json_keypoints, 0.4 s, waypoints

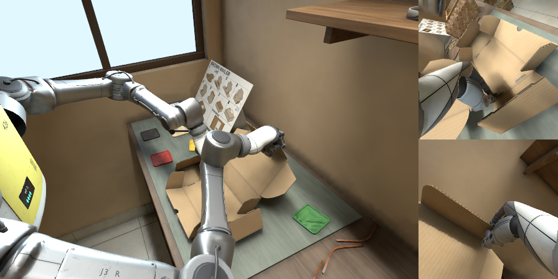R 785 -78 207, 61 -1 -79, 79 -1 61, 0, tips 20 48 119, 19 63 122, 7 48 67, -12 46 60. L 620 97 68, 21 20 -96, -4 98 20, 0, tips 17 -41 133, 18 -53 134, 7 -49 68, -11 -47 60. Base. Camera 362 -557 690, 31 76 -58, 91 -42 -6
{"right": {"points": [712.1, -77.3, 301.6, 777.4, -78.4, 200.4, 793.2, -78.5, 212.6], "thumb": [19.5, 47.7, 118.6], "index": [18.9, 62.6, 122.2], "middle": [6.8, 48.4, 67.3], "ring": [-11.5, 46.2, 59.9]}, "left": {"points": [595.2, 73.1, 182.5, 620.1, 107.2, 69.7, 620.9, 87.6, 65.7], "thumb": [17.0, -40.6, 133.4], "index": [18.4, -53.5, 133.9], "middle": [7.1, -48.9, 67.6], "ring": [-10.7, -46.9, 60.2]}, "base": [0.0, 0.0, 0.000]}

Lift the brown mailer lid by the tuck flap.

{"right": {"points": [666.7, -78.2, 271.2, 751.2, -79.0, 185.5, 764.3, -79.1, 200.7], "thumb": [21.4, 59.9, 112.9], "index": [22.5, 44.2, 111.4], "middle": [6.8, 48.4, 67.2], "ring": [-11.5, 46.2, 59.8]}, "left": {"points": [584.0, 74.5, 160.8, 607.3, 109.5, 48.0, 608.1, 89.4, 43.8], "thumb": [21.0, -72.5, 118.4], "index": [24.9, -25.3, 117.3], "middle": [7.1, -48.1, 68.1], "ring": [-10.7, -46.3, 60.3]}, "base": [-0.1, 0.0, 0.000]}
